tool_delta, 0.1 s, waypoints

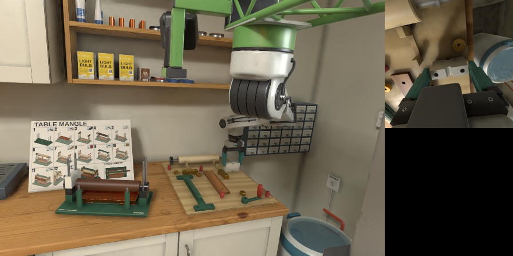R 241 469 1213, 0 100 0, 95 0 30, 85. Base. Camera 1423, 1 23 97, 100 -6 0

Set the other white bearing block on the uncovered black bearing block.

R500500499500500500484 B500500500
